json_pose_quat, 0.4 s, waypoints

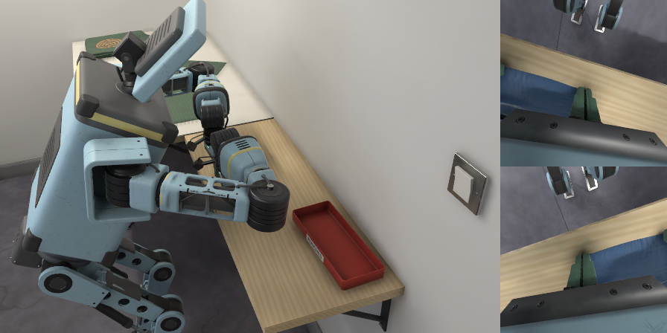R 352 -76 20, -1 3 -100, 7 100 3, 2. L 350 74 19, 0 -4 -100, -8 100 -4, 2. Base. Camera 119 -1259 936, 21 81 -55, 96 -28 -5
{"right": {"position": [0.352, -0.076, 0.020], "rotation": [0.003, -0.034, -0.999, -0.013], "gripper": 0.002}, "left": {"position": [0.350, 0.074, 0.019], "rotation": [0.002, 0.041, -0.999, 0.018], "gripper": 0.002}, "base": [0.000, 0.000, 0.000]}

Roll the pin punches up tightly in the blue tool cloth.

{"right": {"position": [0.366, -0.081, 0.050], "rotation": [0.018, -0.162, -0.984, -0.074]}, "left": {"position": [0.367, 0.080, 0.049], "rotation": [0.016, 0.168, -0.983, 0.078], "gripper": 0.004}}
